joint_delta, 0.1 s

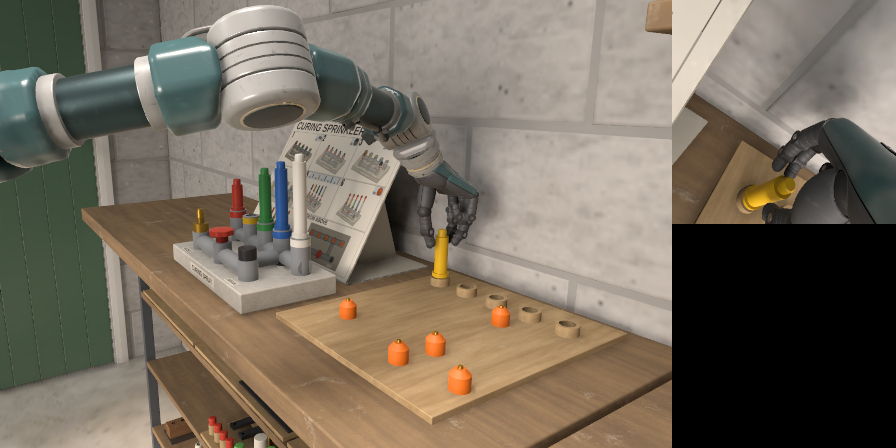R joints 49 110 -71 64 -93 48 -139, 236 -832 90, 0 0 -100, 25 -97 0, 31, tips 15 24 124, 24 69 125, 7 70 125, -10 40 66, -21 39 59. Torso joints 626. Base. Camera -563 -398 322, 93 -29 -23, -30 -95 0

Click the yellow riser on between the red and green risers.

R499501482507502481512501t500500500i500500500r500501500l500500500 B500500500
